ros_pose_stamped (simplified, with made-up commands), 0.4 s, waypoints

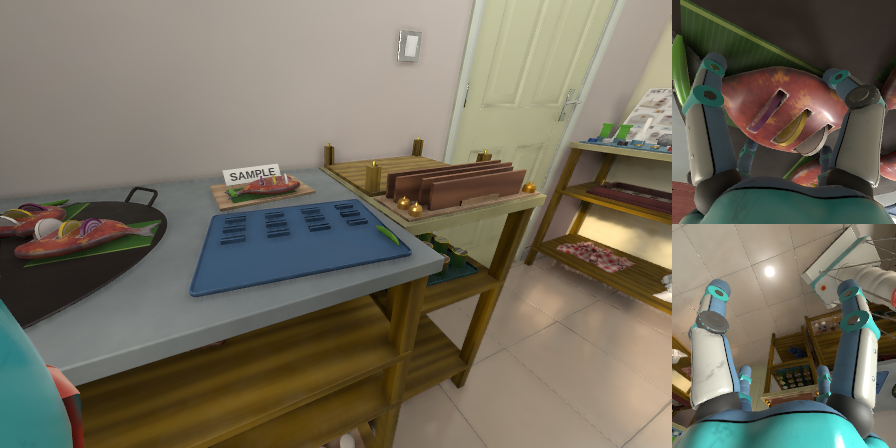R 301 -379 313, 0 0 -100, 0 100 0, 126, tips 0 -73 123, 72 0 123, 0 72 123, -72 0 123. L -63 716 19, 0 0 -100, 73 68 1, 99, tips 0 58 123, 75 0 122, 0 -54 123, -79 0 120. Base. Head 40 27. Camera 146 59 221, 68 57 -45, 64 -77 0
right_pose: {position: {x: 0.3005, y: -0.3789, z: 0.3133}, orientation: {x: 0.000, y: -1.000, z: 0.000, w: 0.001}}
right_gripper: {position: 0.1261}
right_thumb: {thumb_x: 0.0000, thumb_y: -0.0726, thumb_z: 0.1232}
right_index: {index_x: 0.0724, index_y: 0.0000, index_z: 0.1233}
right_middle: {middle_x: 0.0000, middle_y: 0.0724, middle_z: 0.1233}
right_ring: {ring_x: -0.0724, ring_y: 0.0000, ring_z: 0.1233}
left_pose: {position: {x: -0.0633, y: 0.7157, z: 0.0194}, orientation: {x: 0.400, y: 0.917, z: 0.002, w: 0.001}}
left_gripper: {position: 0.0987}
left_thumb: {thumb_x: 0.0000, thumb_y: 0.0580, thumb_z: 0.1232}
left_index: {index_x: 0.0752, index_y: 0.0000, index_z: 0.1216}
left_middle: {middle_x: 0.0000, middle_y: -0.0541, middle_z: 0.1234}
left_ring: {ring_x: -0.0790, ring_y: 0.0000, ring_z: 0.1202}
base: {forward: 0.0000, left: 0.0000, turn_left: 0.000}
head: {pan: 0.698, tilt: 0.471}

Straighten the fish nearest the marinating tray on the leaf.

right_pose: {position: {x: 0.3005, y: -0.3789, z: 0.3129}, orientation: {x: 0.000, y: -1.000, z: 0.000, w: 0.000}}
right_index: {index_x: 0.0723, index_y: 0.0000, index_z: 0.1233}
left_pose: {position: {x: -0.0633, y: 0.7157, z: 0.0197}, orientation: {x: 0.400, y: 0.917, z: 0.003, w: 0.001}}
left_gripper: {position: 0.1019}
left_thumb: {thumb_x: 0.0000, thumb_y: 0.0608, thumb_z: 0.1231}
left_index: {index_x: 0.0753, index_y: 0.0000, index_z: 0.1215}
left_middle: {middle_x: 0.0000, middle_y: -0.0561, middle_z: 0.1234}
left_ring: {ring_x: -0.0775, ring_y: 0.0000, ring_z: 0.1207}
base: {forward: 0.0000, left: 0.0001, turn_left: 0.000}
head: {pan: 0.689, tilt: 0.471}
